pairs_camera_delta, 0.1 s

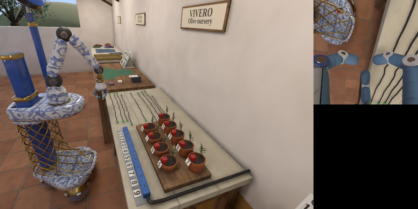R -475 -54 1416, -4 90 44, 100 3 3, 30, tips 0 -23 133, 20 11 133, -20 11 133. Base. Camera 680, 3 -89 -45

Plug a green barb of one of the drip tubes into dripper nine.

position x=+0 y=+0 z=+0 grip=+1 thumb thumb_x=+0 thumb_y=+0 thumb_z=+0 index index_x=+0 index_y=+0 index_z=+0 middle middle_x=+0 middle_y=+0 middle_z=+0 | base forward=+12 left=-36 turn_left=+1.8
